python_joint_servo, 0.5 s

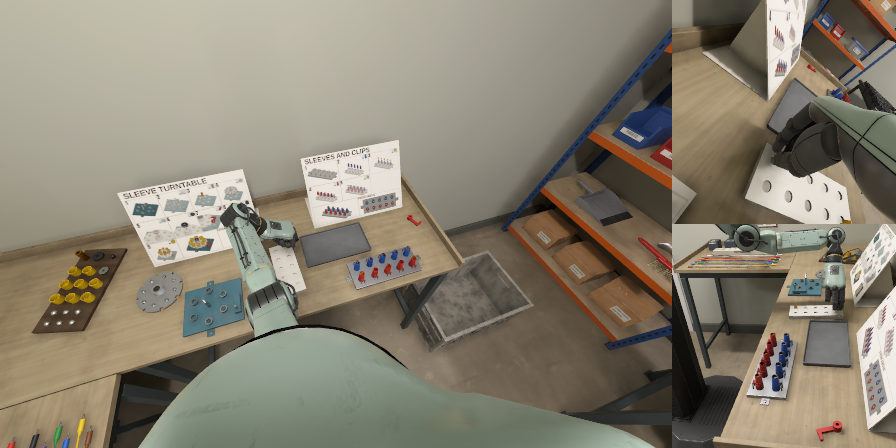R joints -12 35 56 -36 -98 99, 692 6 50, 0 0 -100, 0 -100 0, 0, tips 20 48 148, 31 65 150, 8 64 150, -13 49 76. Torso joints 761. Base. Head -17 52. Camera 102 -22 884, 59 -18 -79, -29 -96 0
arm.servo_j([-0.215, 0.608, 0.974, -0.635, -1.702, 1.736])
arm.gripper.move(0.000)
arm.move_thumb(0.020, 0.048, 0.148)
arm.move_index(0.031, 0.065, 0.150)
arm.move_middle(0.008, 0.064, 0.150)
arm.move_ring(-0.013, 0.049, 0.076)
torso.move(0.761)
base.move(0.000, 0.000, 0.000)
head.move(-0.298, 0.908)

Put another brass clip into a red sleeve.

arm.servo_j([-0.086, 0.551, 1.338, -0.598, -1.861, 1.313])
arm.move_thumb(0.020, 0.052, 0.147)
arm.move_index(0.030, 0.062, 0.149)
arm.move_middle(0.008, 0.062, 0.149)
arm.move_ring(-0.013, 0.049, 0.074)
